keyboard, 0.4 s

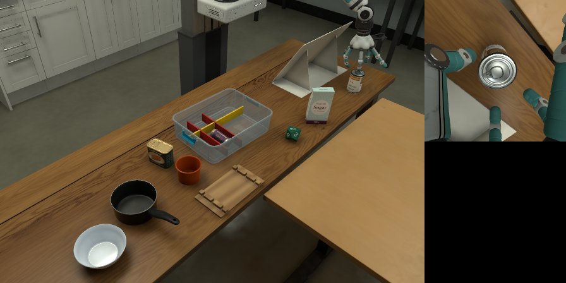R 722 866 1639, 12 99 -6, -80 6 -59, 85, tips 0 -51 147, 111 -36 131, 29 41 147, -30 41 146, -113 -37 129. Base. Camera 1011, 1 64 77, 100 -1 0

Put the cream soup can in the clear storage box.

> d1 f9 s3 i2 e1 j3
